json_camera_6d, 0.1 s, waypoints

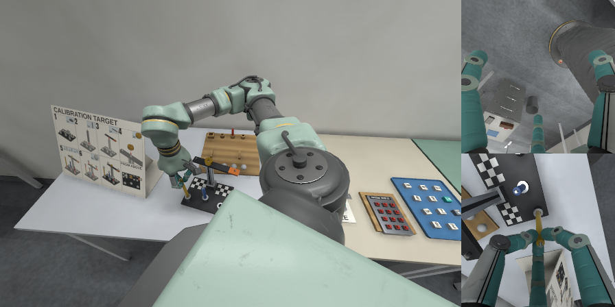R -164 89 584, 0 67 74, -89 33 -30, 6, tips 0 -8 146, 11 7 146, -10 6 146. L -429 248 67, 0 67 75, 52 -64 57, 142, tips 0 82 147, 71 -41 147, -71 -41 147. Base. Head -59 48. Camera 646, 0 -67 -75
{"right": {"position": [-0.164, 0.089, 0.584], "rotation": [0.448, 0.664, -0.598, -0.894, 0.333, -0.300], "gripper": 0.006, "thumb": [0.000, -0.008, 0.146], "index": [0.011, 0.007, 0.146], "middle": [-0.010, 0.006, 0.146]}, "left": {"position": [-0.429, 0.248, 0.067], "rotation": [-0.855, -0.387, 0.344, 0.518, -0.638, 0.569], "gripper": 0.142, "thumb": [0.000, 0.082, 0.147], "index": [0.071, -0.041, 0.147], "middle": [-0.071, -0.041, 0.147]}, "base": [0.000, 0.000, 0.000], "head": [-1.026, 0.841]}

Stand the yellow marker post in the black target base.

{"right": {"position": [-0.164, 0.093, 0.589], "rotation": [0.456, 0.663, -0.594, -0.890, 0.338, -0.306], "gripper": 0.000, "thumb": [0.000, 0.001, 0.141], "index": [-0.002, 0.000, 0.138], "middle": [0.003, 0.000, 0.139]}, "left": {"position": [-0.429, 0.247, 0.068], "rotation": [-0.855, -0.388, 0.343, 0.518, -0.638, 0.569], "gripper": 0.142, "thumb": [0.000, 0.082, 0.147], "index": [0.071, -0.041, 0.147], "middle": [-0.071, -0.041, 0.147]}, "base": [0.000, 0.000, -0.001], "head": [-1.026, 0.841]}
